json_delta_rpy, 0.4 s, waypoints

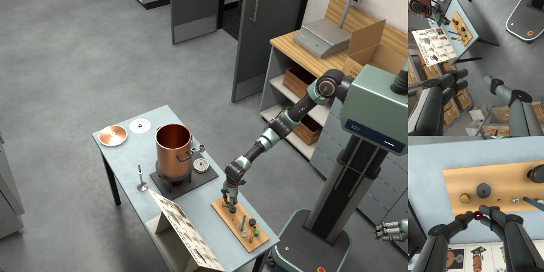R 454 -434 875, 7 -3 -100, 35 94 -1, 9, tips 0 -12 145, 12 13 147, -12 15 147. L 418 194 1208, 22 -53 -82, -42 70 -57, 28, tips 0 23 145, 12 -22 147, -12 -22 146. Base. Camera 1316 12 2363, -56 -40 -73, -60 80 3

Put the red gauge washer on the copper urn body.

{"right": {"position": {"x": -49.7, "y": -126.7, "z": 67.8}, "rotation": {"roll": 0.1, "pitch": 0.1, "yaw": 0.0}, "grip": 0.00, "thumb": {"thumb_x": 0.0, "thumb_y": 3.6, "thumb_z": -1.3}, "index": {"index_x": 0.0, "index_y": -1.6, "index_z": -1.1}, "middle": {"middle_x": 0.0, "middle_y": -3.8, "middle_z": -1.1}}, "left": {"position": {"x": 0.4, "y": -0.7, "z": -0.1}, "thumb": {"thumb_x": 0.0, "thumb_y": 0.4, "thumb_z": 0.1}, "index": {"index_x": 0.0, "index_y": 0.1, "index_z": 0.1}, "middle": {"middle_x": 0.0, "middle_y": -0.1, "middle_z": -0.1}}, "base": {"forward": 0.0, "left": -0.1, "turn_left": 0.0}}
